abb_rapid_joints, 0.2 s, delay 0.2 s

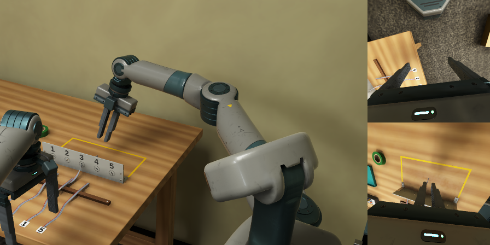R joints 104 50 -107 48 109 -76 -100, 771 -566 89, 26 13 -96, -96 -9 -27, 16. L joints 100 1 -86 72 98 -97 72, 630 -96 122, 0 0 -100, 0 100 0, 128. Torso joints 551. Camera -53 525 879, 39 -79 -47, -88 -46 5
T_ROB_R: MoveAbsJ [103.5,49.9,-106.8,47.8,109.2,-76.2,-100.3], vmax, fine, tool0;
T_ROB_R: g_MoveTo 16.2;
T_ROB_L: MoveAbsJ [99.7,1.0,-86.3,72.4,98.0,-96.5,72.3], vmax, fine, tool0;
T_ROB_L: g_MoveTo 128.0;
Set_torso [551.4];

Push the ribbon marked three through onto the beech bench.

T_ROB_R: MoveAbsJ [107.2,50.7,-105.7,50.5,107.8,-80.0,-97.8], vmax, fine, tool0;
T_ROB_L: MoveAbsJ [99.7,1.0,-86.3,72.4,98.0,-96.6,72.2], vmax, fine, tool0;
